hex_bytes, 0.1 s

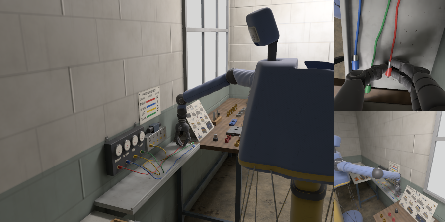R 94 819 2237, -1 100 0, -92 -1 39, 7, tips 0 -16 176, 15 13 178, -15 15 178. Base. Camera 841, -1 24 97, 100 4 0

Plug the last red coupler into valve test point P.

8348067907EC7EF7E2FFF800800800800800800800800800800800800
